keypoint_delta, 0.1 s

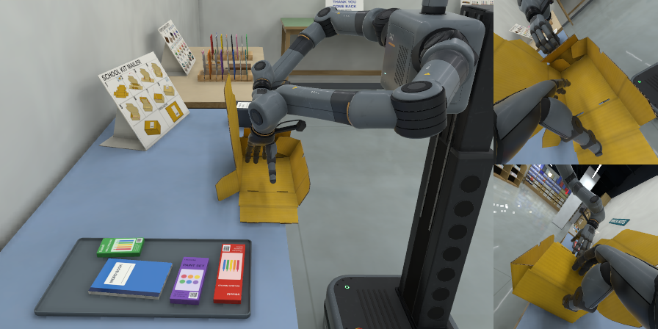R 61 507 1316, -3 93 -37, -8 -38 -92, 52, tips 17 13 123, 27 81 124, 6 81 125, -16 81 121. L 49 532 1035, 0 99 -13, 13 -13 -98, 96, tips 30 10 123, 32 -135 105, 6 -134 116, -20 -129 111. Base. Camera 1470, 0 44 90, 100 0 0

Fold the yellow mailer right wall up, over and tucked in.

R500501500500498496500501505t500501500i500500501m500500500r500500500 L507481526517500518500500473t487488501i495545520m500539509r503534510 B500500500
